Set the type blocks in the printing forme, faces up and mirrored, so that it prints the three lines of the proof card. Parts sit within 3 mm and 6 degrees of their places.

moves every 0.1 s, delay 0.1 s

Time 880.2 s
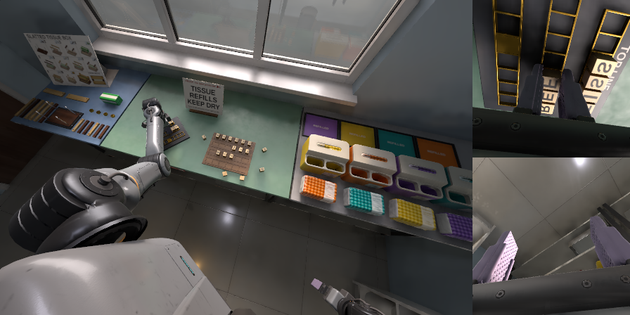C566 R584694189500600500430500571094e582598121 L395707386500600500447500585023e422639301 E545566

L500502500500500500513
hold
hold
hold
L500498500
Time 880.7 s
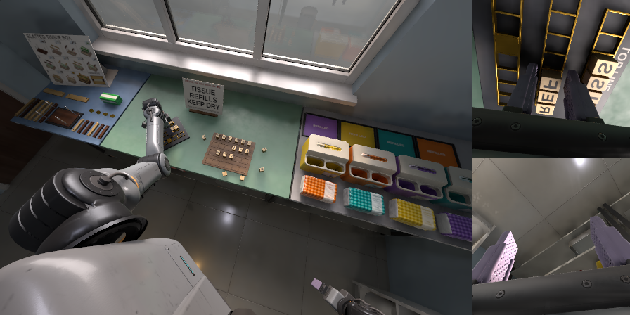C566 R584694189500600500430500571094e582598121 L395707386501600500447500585036e421638301 E545566

L500489500
L502482500500501501500
L510484497500503500500
L521489494500505500500
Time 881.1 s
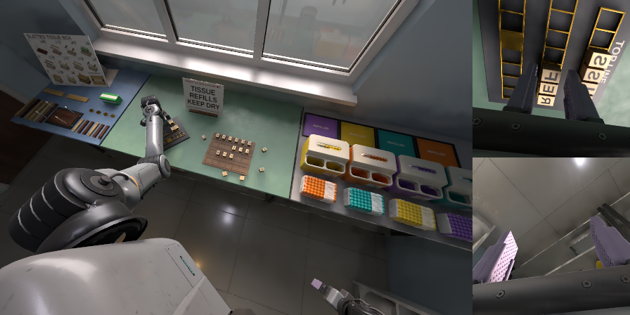C566 R584694189500600500430500571094e582598121 L397701386500600500449500586036e422640299 E545566

L535495489500508500500
L546499486500511500500
L553501484499513500500
L556501484499514500500
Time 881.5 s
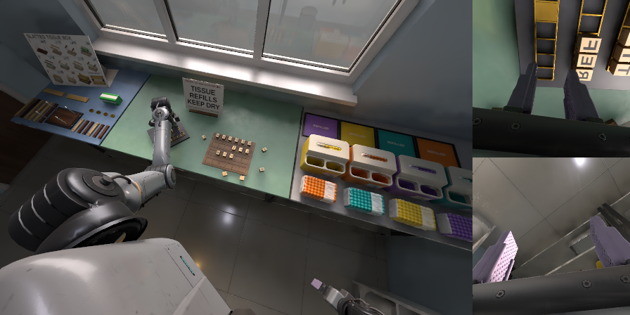C566 R584694189500600500430500571094e582598121 L416700380500600500463500593036e428645290 E545566

L558500483500514499500
L559500483500514499500
L558501482500514500500
L558500483500514500500
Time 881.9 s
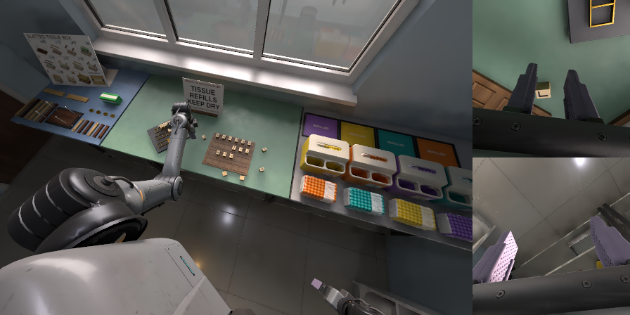C566 R584694189500600500430500571094e582598121 L445700371499600500487499599036e434648282 E545566

L558500483499514499500
L558500483499514499500
L558500484500514500500
L558500483500514500500
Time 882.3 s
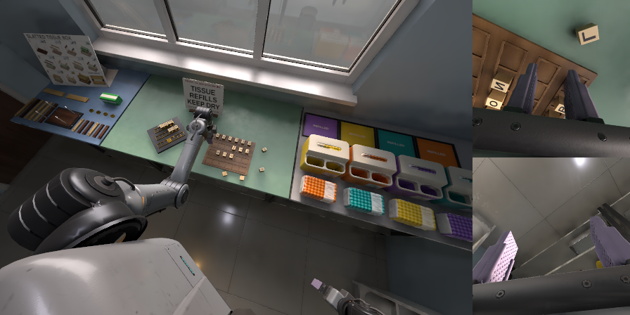C566 R584694189500600500430500571094e582598121 L468700364499600500506500600036e440649278 E545566

L555500484500513499500
L549500486500512499500
L538501488500510500500
L528503491500507500500
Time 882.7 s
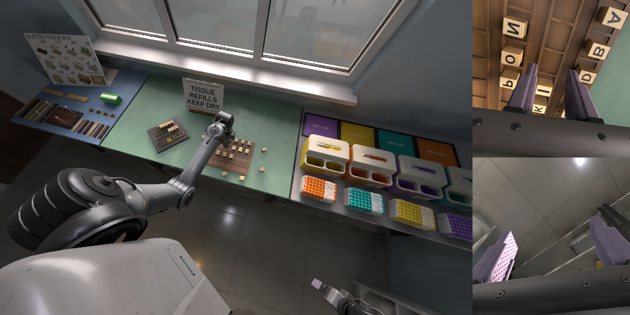C566 R584694189500600500430500571094e582598121 L489700358499600500524500597036e445648279 E545566

L516505495500504499500
L508505498
hold
L500501500500500500500
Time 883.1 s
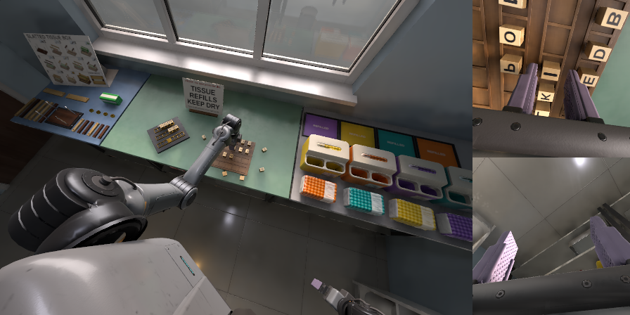C566 R584694189500600500430500571094e582598121 L494702356500600500528500596036e447648279 E545566

hold
L500500500
L500501501
L500508500
L499516500
L499516499
